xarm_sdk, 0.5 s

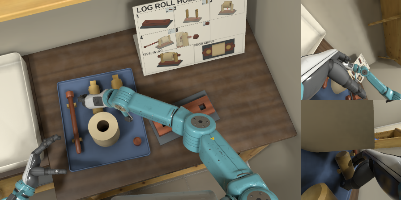R 613 82 28, 56 -4 -83, 7 100 0, 58, tips 15 10 125, 21 83 125, 4 84 125. L 391 232 188, 3 -98 17, -100 -2 9, 96, tips 15 12 123, 21 -106 124, 4 -106 125. Base. Camera 78 26 1370, 33 -10 -94, -28 -96 0
right.set_servo_cartesian([612.7, 81.6, 28.2, 179.9, 34.1, 176.1])
right.set_gripper_position(516)
right.move_thumb(15.5, 10.1, 124.6)
right.move_index(21.0, 83.1, 125.5)
right.move_middle(3.8, 83.8, 125.4)
left.set_servo_cartesian([390.6, 231.7, 188.0, 28.6, -78.6, 63.0])
left.set_gripper_position(850)
left.move_thumb(15.1, 11.9, 123.1)
left.move_index(21.2, -105.6, 124.3)
left.move_middle(4.1, -106.2, 125.3)
base.move(0.0, 0.0, 0.0)

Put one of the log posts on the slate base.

right.set_servo_cartesian([613.3, 82.4, 27.4, 179.9, 34.2, 176.1])
right.set_gripper_position(381)
right.move_thumb(17.0, 23.6, 124.6)
right.move_index(21.5, 73.1, 126.0)
right.move_middle(3.8, 74.3, 125.9)
left.set_servo_cartesian([390.6, 231.6, 187.9, 28.5, -78.6, 63.0])
